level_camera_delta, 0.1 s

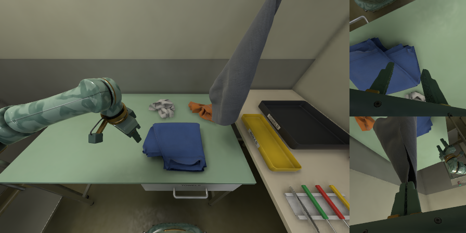R 249 -15 376, -65 72 25, -35 1 -94, 2. L -163 370 267, 8 99 13, -82 -1 58, 51. Base. Head 0 45. Camera 1378, 0 71 71, 100 0 0

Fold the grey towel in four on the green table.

R500498501500500500501 L500500500 B500500500
